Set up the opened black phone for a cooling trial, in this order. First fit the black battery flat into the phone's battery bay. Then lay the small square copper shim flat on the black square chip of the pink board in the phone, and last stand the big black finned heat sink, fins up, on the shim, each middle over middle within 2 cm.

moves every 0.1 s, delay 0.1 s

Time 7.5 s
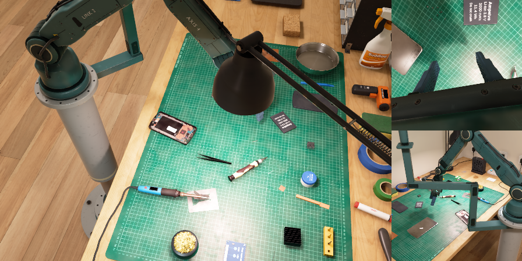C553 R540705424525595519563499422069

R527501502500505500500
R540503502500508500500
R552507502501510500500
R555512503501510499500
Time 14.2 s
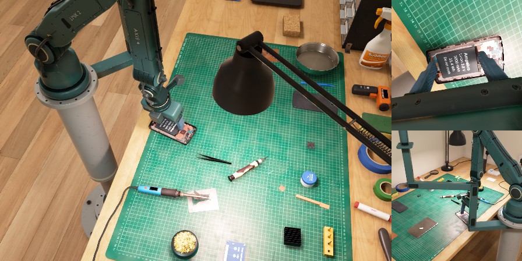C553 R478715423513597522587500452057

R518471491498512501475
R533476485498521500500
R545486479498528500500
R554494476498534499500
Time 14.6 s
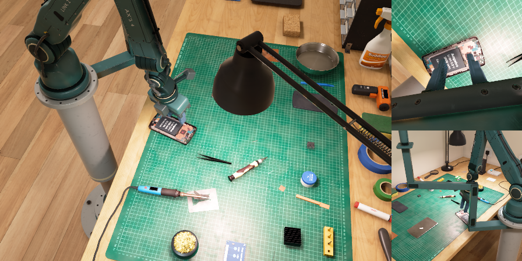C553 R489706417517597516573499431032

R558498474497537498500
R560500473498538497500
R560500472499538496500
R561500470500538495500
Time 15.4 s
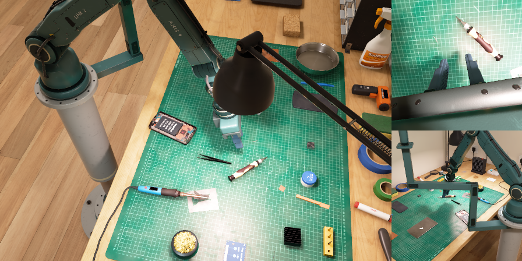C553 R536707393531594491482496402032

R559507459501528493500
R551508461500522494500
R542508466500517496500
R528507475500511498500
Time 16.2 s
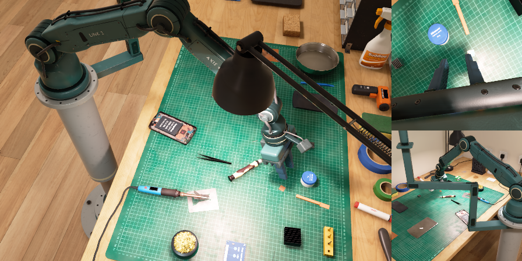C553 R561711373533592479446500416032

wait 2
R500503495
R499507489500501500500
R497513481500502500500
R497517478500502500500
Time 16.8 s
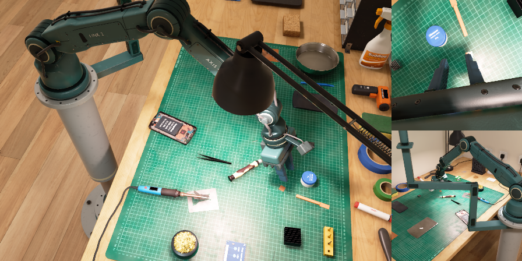C553 R561712371533592479446500416032

R498516482500502499500
R499514491
R500509497
R500507499
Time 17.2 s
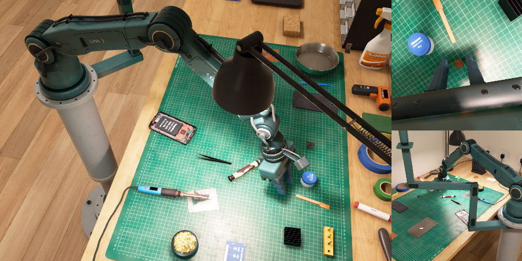C553 R560718365533592478444500417032

R500504500
R500502500500500500477
hold
hold
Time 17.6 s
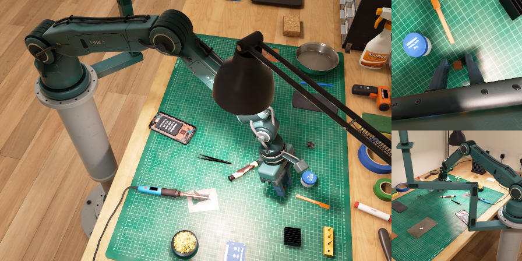C553 R560719365533592478444500417032

hold
R501501502500500500500
hold
R500500501500500500495
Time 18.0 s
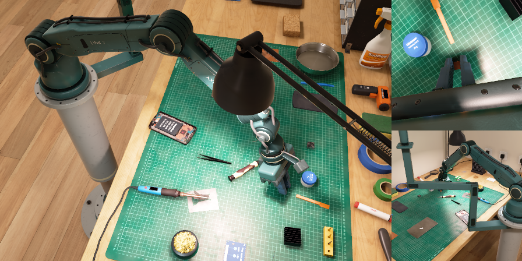C553 R560719365533592477444500417014

R499495501
R498488505500499500500
R494479519500498500500
R488475534500497500500
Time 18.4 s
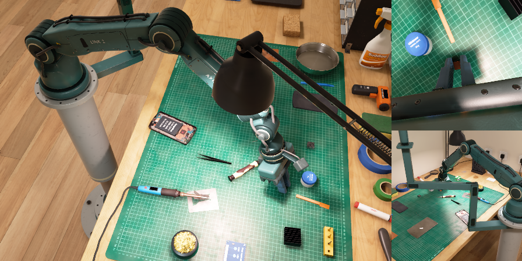C553 R560716366534592478445500417014

R478475545500496500500
R467479548500496501500
R454485546500497501500
R445490541500497501500
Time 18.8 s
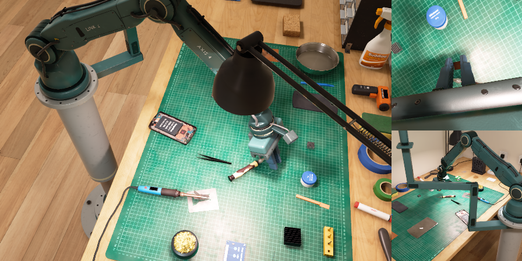C553 R550707384535592479449500414014

R438495536
R435497533501498500500
R434499530
R433500528500499500500
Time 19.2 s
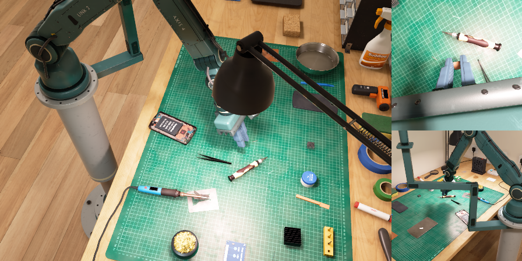C553 R526705398535591480451500413014

R433501528500499501500
R435504527500498501500
R443512525
R452521520
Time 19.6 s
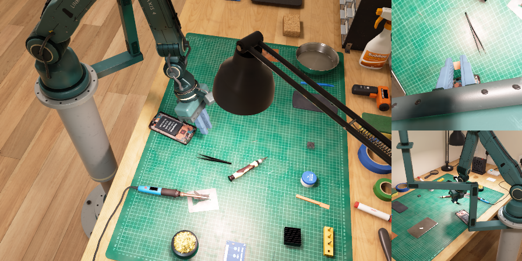C553 R501706409535592481453500412014

R470526513
R486525506
R496519502
R499512500
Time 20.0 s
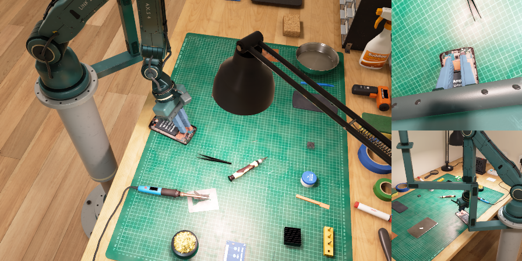C553 R490715413535592481453500412014

R500506500500499500500
hold
hold
R500500500500500500510
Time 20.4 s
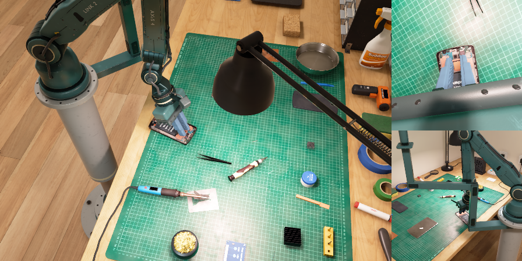C553 R490717414535592482454500411014

R500500500500500500507
hold
hold
hold
R500495500
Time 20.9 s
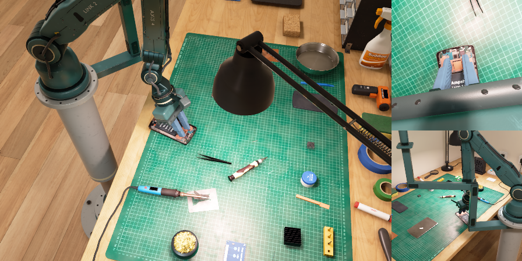C553 R490717414535592482454500411021

R501487499500500500540
R503476493500500500540
R506469484500499500540
R513471468500496500540
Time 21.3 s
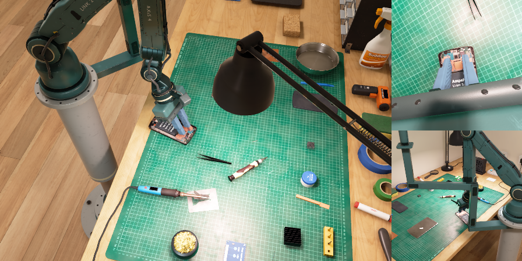C553 R491711412535592481454500411029

R519479454500494501522
R523489443500494501500
R525496440500493501500
R526499438500493500500
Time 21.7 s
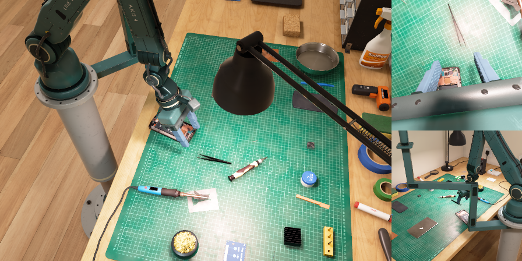C553 R498704394536592484460500408062

R526500438500493500500
R526500437500493500500
R525501438500493500500
R525500438500493500500
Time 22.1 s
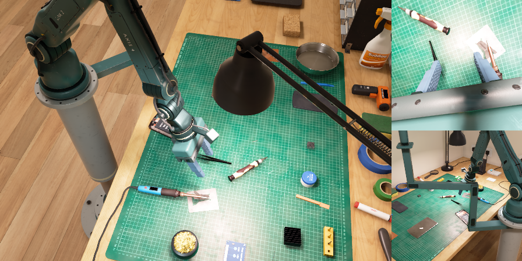C553 R508704370537592488470500405062

R525500439500493500500
R529501440500493500500
R532502443500494500500
R536502450500495500500
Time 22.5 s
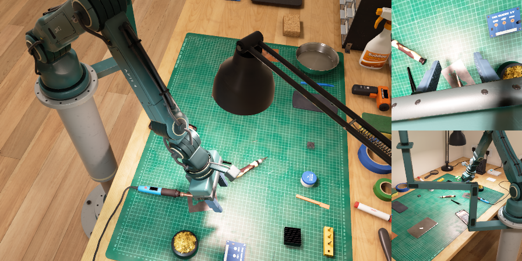C553 R518704346537592492479500402062

R539503458500496500500
R542504467500497501500
R543505476
R544505482499499502500
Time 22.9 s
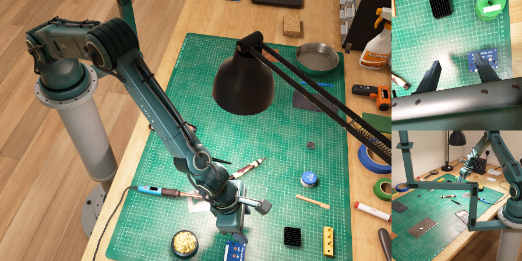C553 R533706330536593495484501401062

R541505487
R539505492500500502500
R535505496
R528504499500501501500
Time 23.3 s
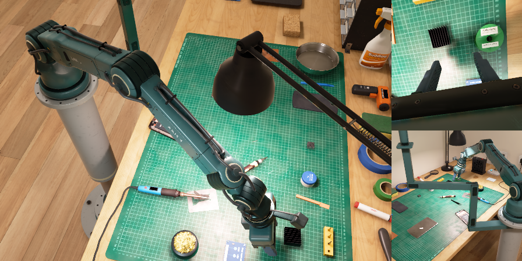C553 R548708325534594495485500401062

R519502500
R510501500
hold
hold
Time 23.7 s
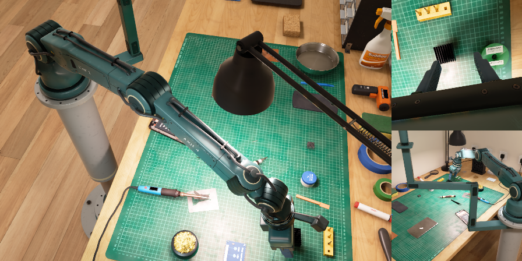C553 R555709326533594495484500401062

hold
R503501503
R507503508
R512508514500499500500
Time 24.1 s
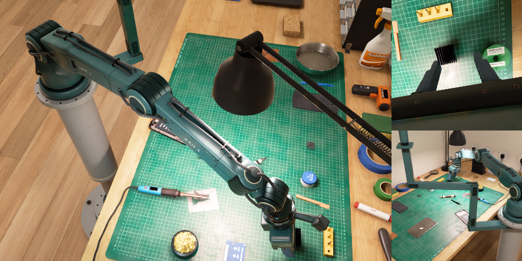C553 R556709327533594495484500401062

R513513516
R509517512500499500500
R505517505
R501515500
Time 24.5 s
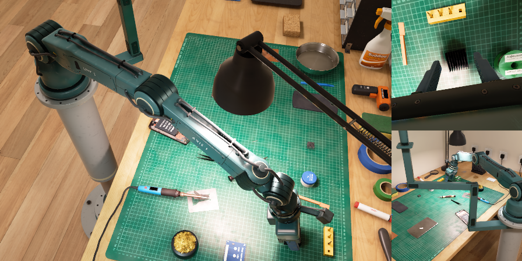C553 R560715331533594495485500401062

R500511500500500500471
hold
hold
R500500500
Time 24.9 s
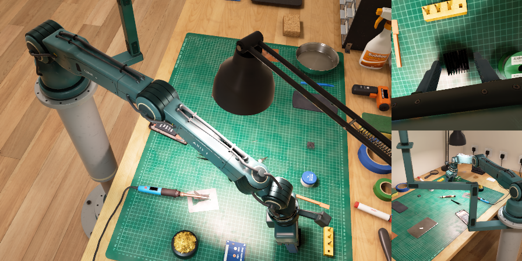C553 R560718331533594495485500401043

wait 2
R500499500
R499494499
R497487499
R488482496
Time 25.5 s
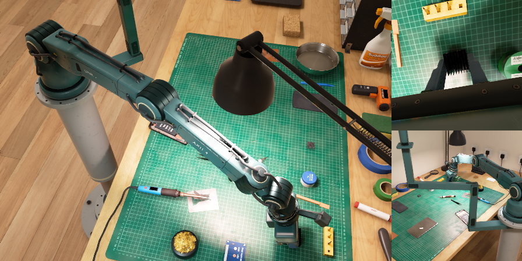C553 R560717331533594495485500401039

R478481494500499499500
R467481490
R459484490500498498500
R453488489
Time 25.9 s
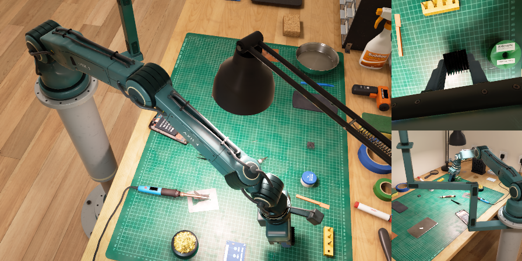C553 R550709329535594495486500401039

R451490496500499499500
R453491506500501499500
R454492519500502499500
R457495532500504500500
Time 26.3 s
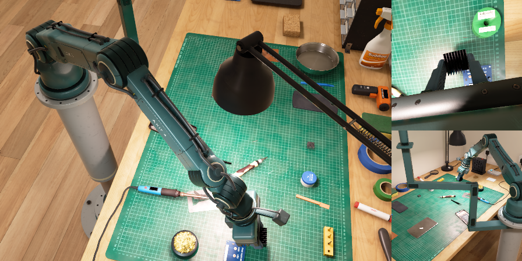C553 R532705328537593495486500401039

R460496543501505501500
R465498553501506501500
R468499559501506502500
R471500565501507502500
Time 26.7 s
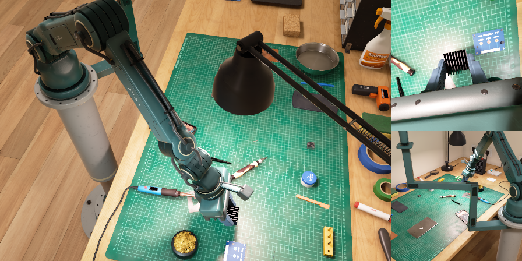C553 R517704346537593492479500402039

R472500566501508502500
R473500566501508501500
R473500564501507501500
R472499564500507502500
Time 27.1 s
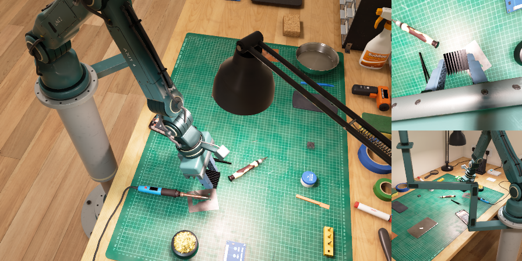C553 R506704371534593489469500405039

R473500564500507502500
R473500565500507501500
R474501563501507501500
R476502556501507501500
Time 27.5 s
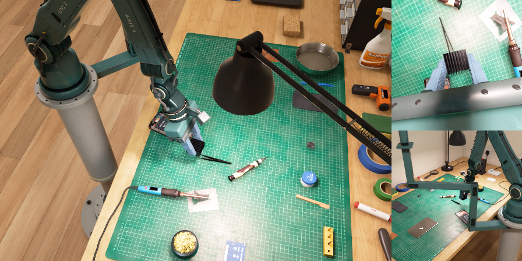C553 R496704396531594486460500408039

R480505547500506501500
R486507532500504500500
R492508519
R497506508
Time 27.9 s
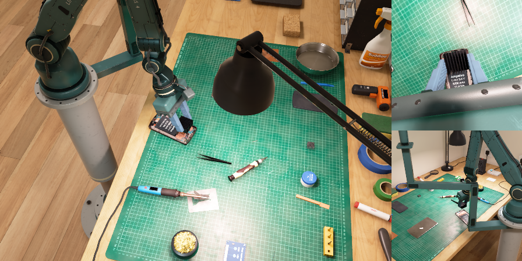C553 R489705413530594484454500411039

hold
hold
hold
R500506500
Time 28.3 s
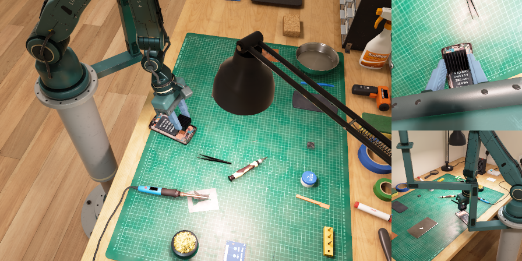C553 R489707414530594485454500411039

R500513500
R500519500
R500519500
R500516500
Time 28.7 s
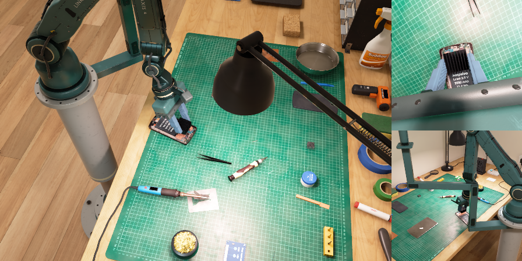C553 R489713414530594485454500411039

R500510500
R500505500
R500502500
R500501500
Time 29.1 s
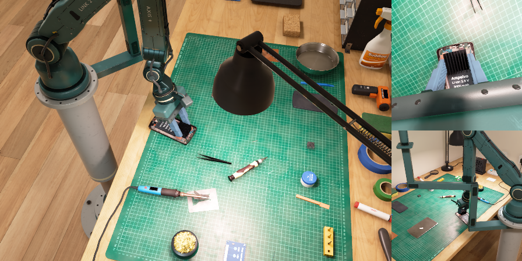C553 R489715414530594485454500411039

hold
hold
R500501500500501500519
hold
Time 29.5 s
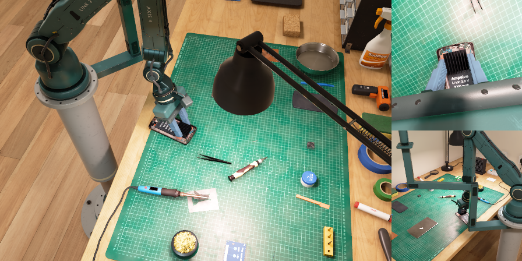C553 R489716414530594484454500411039

hold
hold
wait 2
R500496500
R500491500
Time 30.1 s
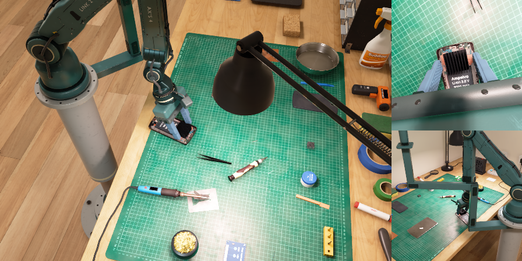C553 R489716414530594484453500412058

R500480500
R500468500
R500458500500500500540
R500455500500500500540
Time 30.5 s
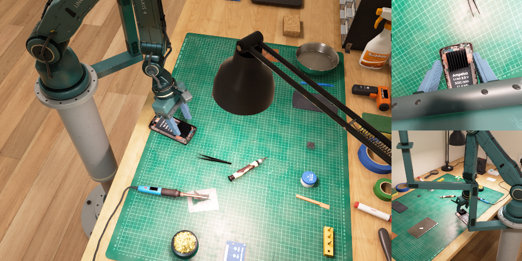C553 R489707414530594484453500412058

R500460500500500500540
R500472500500500501540
R500485500500500501527
R500494500
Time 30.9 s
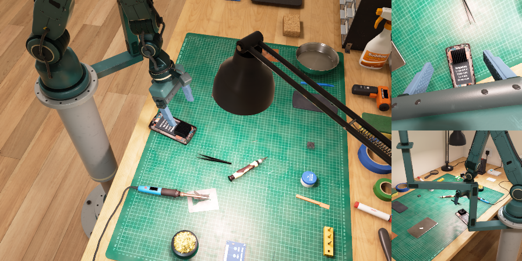C553 R489693414529594484453500412110

hold
R500500500
hold
hold
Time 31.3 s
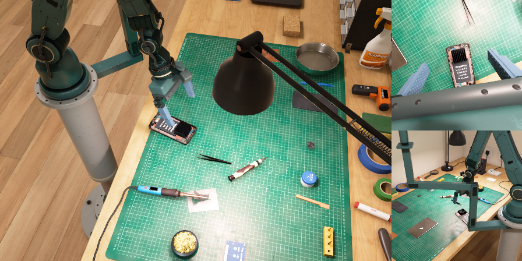C553 R489692414529594484453500412110

hold
hold
hold
hold
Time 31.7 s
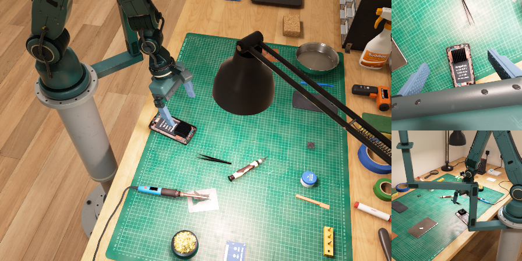C553 R489692414529594484453500412110

hold
hold
hold
hold
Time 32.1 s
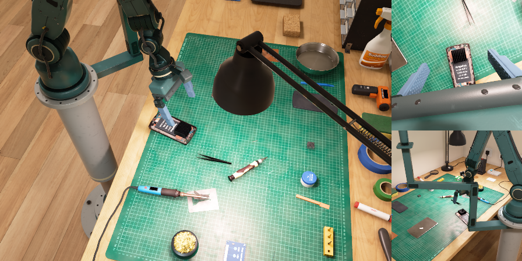C553 R489692414529594484453500412110

done
